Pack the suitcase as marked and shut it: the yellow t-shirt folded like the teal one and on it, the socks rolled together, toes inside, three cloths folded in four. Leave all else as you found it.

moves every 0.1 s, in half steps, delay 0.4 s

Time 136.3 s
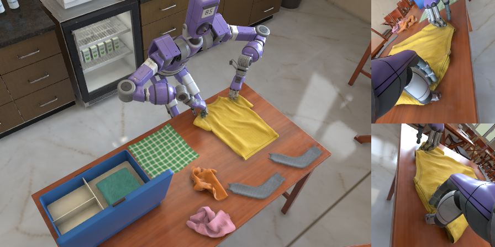C549 R531867582502600499599498513023t515528624i521566625m504565625r487567621e433812569 L584867621499600498538503592023t515472624i521435625m504434625r487433621e630817710

Rm500496500 Li500504500
Rt500506500i500495500m500495500r500495500 Lm500505500r500505500
Rt500507499i500495500m500495500r500495500 Lt500496500i500504500m500505500r500505500
Rt500507499i500495500r500495500 Lt500497500i500504500r500505500
Rt500508499i500495500m500495500r500495500 Lt500496500i500504500m500505500r500505500
Ri500495500m500495500r500495500 Lt500496500i500504500m500505500r500505500
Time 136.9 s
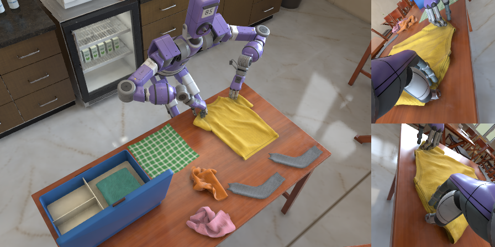C549 R531867582502600499599498513019t515529625i521563625m504562625r487562621e433812569 L584867621499600497538503592016t515469624i521438625m504438625r487437621e630817710

Rt500504500r500495500 Lt500496500i500505500r500505500
Rt500504500i500501500m500495500r500495500 Lt500496500i500505500m500505500r500505500
Rt500504500m500495500r500495500 Lt500496500i500505500m500505500r500505500
Rt500504500i500502500m500495500r500495500 Lt499496500i500506500m500505500r500505500
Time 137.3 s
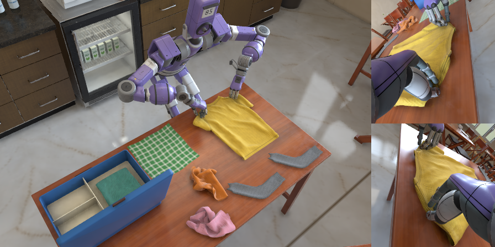C549 R532867582503600499599497513005t515536624i521557626m504556625r487556622e433812569 L584867621499600497538503592006t515464624i521442625m504444625r487444622e630817710

Rt500505500m500499500r500496500 Lt499495500i500506500m500505500r500504500
Rt500505500m500501500 Lt499493500i500507499m500506500
Rt500505500 Li500505498m500502499
Rt500505500i501500500m500499500r500501500 Lt501484494i499510496m501505497
